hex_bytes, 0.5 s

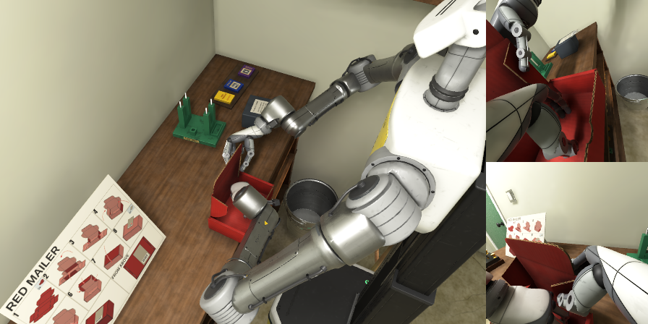R 1 1047 804, -15 71 -69, -98 0 21, 17, tips 15 29 133, 25 63 135, 8 62 135, -11 45 61. L 32 1176 734, 0 100 1, 22 1 -97, 51, tips 13 -16 134, 25 -83 135, 7 -83 135, -11 -44 71. Base. Camera 2014, 2 79 62, 100 -2 0

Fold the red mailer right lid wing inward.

7B27C57AA80080080066B7D26F38028048A78007F28C78038017F086080080080080080080084F800800800800800800800800800800800800800800800
